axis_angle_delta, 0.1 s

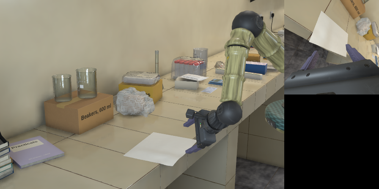R 552 96 95, 34 -70 -62, -13 -69 71, 90. Camera 974 1325 638, -20 -94 -28, -98 21 -1

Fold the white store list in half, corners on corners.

position: 0.1 -1.0 0.4; rotation: 0.83 0.10 -0.55 10.0
